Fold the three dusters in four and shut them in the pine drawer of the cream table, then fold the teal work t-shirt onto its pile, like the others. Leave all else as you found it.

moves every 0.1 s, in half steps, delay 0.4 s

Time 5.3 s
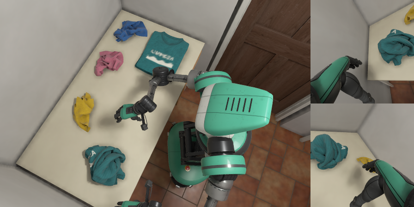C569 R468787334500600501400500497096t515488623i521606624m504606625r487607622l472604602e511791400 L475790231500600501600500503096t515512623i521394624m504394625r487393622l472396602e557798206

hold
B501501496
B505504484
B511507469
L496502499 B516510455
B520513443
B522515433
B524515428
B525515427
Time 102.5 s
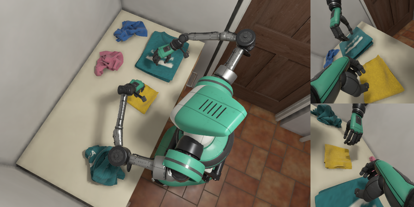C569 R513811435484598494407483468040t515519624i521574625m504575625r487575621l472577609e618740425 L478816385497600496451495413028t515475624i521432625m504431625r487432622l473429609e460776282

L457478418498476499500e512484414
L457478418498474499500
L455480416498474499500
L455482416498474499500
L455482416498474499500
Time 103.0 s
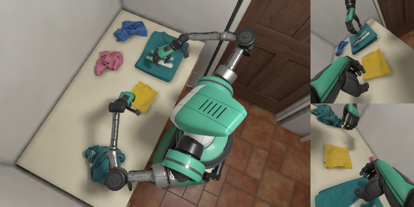C569 R513811434484598494407483468040t515519624i521574625m504575625r487575621l472577609e618740425 L467807364500600501468501405028t515475624i521432625m504431625r487432622l473429609e460774257

L455484416497474500500
L453486415499474502500
L455488414500474500500e545484434
L453490413500476500500e547484437
L453492415498476499500e544488448
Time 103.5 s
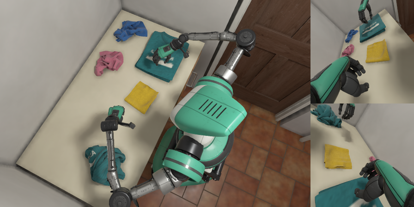C569 R513811434484598494407483468040t515519624i521574625m504575625r487575621l472577609e618740425 L454802339500600501494501400028t515475624i521432625m504431625r487432622l473429609e466771235

L461496431498480499500
L471498451498484499500
L486498475
R500500500 L496498492
L500500500499500502500
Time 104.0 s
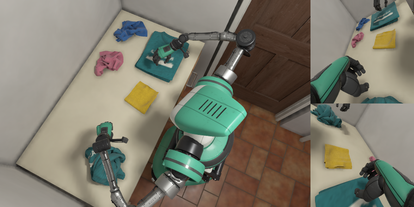C569 R513811434484598494407483468040t515519624i521574625m504575625r487575621l472577609e618741425 L443799318500600501515501401028t515475624i521432625m504431625r487432622l473429609e478768218

hold
hold
hold
L501500498
L501500496 B500500498
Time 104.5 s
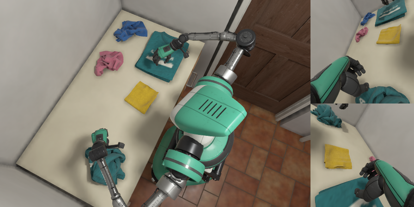C569 R513811434484599494407483468040t515519624i521574625m504575625r487575621l472577609e618740425 L438798310500600500524500403028t515475624i521432625m504431625r487432622l473429609e482767214

L500498493500498500500 B500500496
L500498490 B500500494
L500500487500498500500 B500500493
L501500486500496500500 B500501492
L500500483500496500500 B500501490
L501500478500496500500 B499500489
L500500477500494500500 B499500488
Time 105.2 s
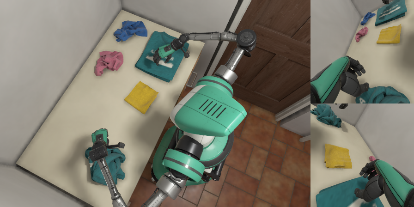C569 R514811435484599494407483469040t515519624i521574625m504575625r487575621l472577609e619740424 L438798310500600500524500403028t515475624i521432625m504431625r487432622l473429609e482767214

L502498477500494500500 B500501486
L502498474500494500500 B500501484
L500500470500494500500 B499500483
L501500468500492500500 B499500483
L502498467500492500500 B500501482
